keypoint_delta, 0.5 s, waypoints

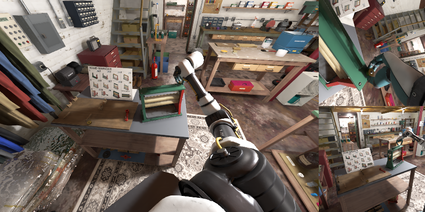R 154 404 635, 25 96 15, -53 0 85, 20, tips 12 29 124, 24 63 125, 5 64 124, -10 40 59, -21 40 53. Base. Head -35 43. Camera 674, 1 71 70, 100 -2 0

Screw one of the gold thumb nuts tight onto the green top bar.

R495500513495499486527499468t509532487i497486495m501486494r499502497l500502498 B500500500 E500500
